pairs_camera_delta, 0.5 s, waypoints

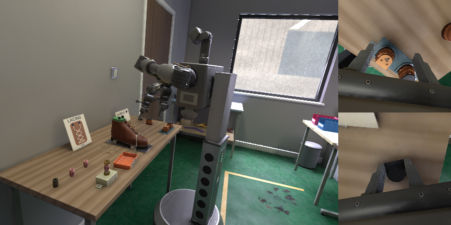R -275 50 1718, -43 87 24, 3 -26 97, 38. L -71 35 1471, -23 95 23, -16 -27 95, 76. Base. Camera 544, 9 -96 -26

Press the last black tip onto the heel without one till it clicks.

R: position x=+31 y=-43 z=-40 rotation rx=+1.9 ry=-17.9 rz=-4.6 grip=-10 | L: position x=-58 y=-48 z=-1 rotation rx=-1.7 ry=+17.4 rz=+13.7 | base forward=+0 left=+0 turn_left=+0.0
